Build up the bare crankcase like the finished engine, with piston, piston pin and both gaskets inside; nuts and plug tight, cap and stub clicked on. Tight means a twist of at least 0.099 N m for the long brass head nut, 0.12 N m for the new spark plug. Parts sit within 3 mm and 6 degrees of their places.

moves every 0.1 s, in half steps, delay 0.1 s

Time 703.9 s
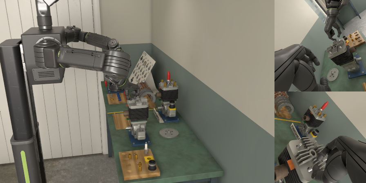C520 R492634596512599510575484564025t514515604i513567606m505537559r492534552l482534547e479565507 L479616658517595474449531580018t514482590i514440591m505464562r492466555l482468550e394565713

Rt499475500l500499503
Rr500500502
hold
Rl500500501
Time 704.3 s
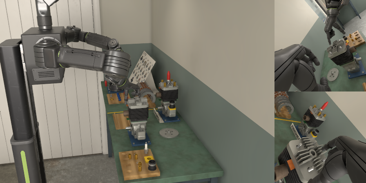C520 R492634596512599510575484564060t513490603i513588604m505537562r492534555l482533550e479565507 L479616658517595474449531580018t514482590i514440591m505464562r492466555l482468550e394565713

Rr500500501
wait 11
R499466493500496503500t499505501i499495501
R499438484497490506500t499511501i499488501
R497446460492480509500t500515501i500484501e483426460
R494484435486470514500t500512500i500486500e474436452
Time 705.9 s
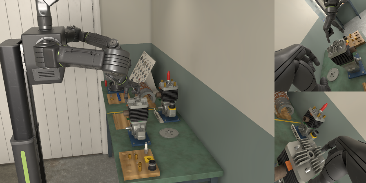C520 R492628594510599509573486567049t512497605i512580605m505537562r492534555l482533550e478558503 L479616658517595474449531580018t514482590i514440591m505464562r492466555l482468550e394565713

R493526419483464517500t500511500i500487500
R493552417483462517500t500512500i500487500e473482451
R494566418483460514500t500513500i500488500e476510456
R493574419483458511500t500510500i500495500e479526462
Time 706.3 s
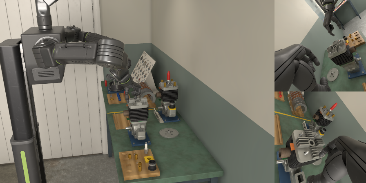C520 R491632581500600500558500581026t513512605i512563605m505537562r492534555l482533550e473553494 L479616658517595474449531580018t514482590i514440591m505464562r492466555l482468550e394565713

R491580418486456509500t500508500i500495500e477534460
R491582415489456506500t500501499i501495499l500500499e479536468
R490584414493454501500t500500499i500498500l501500500e476538465
R491584412497454500500t500501500i500499500e473542465
